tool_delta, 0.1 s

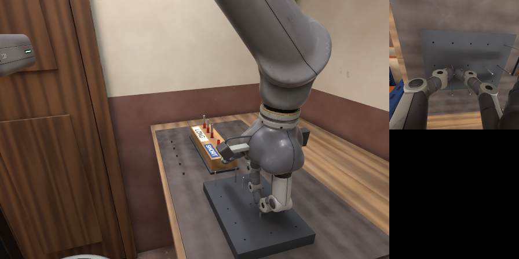R 124 313 364, -3 99 12, -25 -12 96, 0, tips 0 -13 176, 30 124 157, 0 10 179, -30 125 157. Camera 397, -1 40 92, 100 3 0

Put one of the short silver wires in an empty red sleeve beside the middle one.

R500500500500500500501t500505497i500493506m500490495r500493506
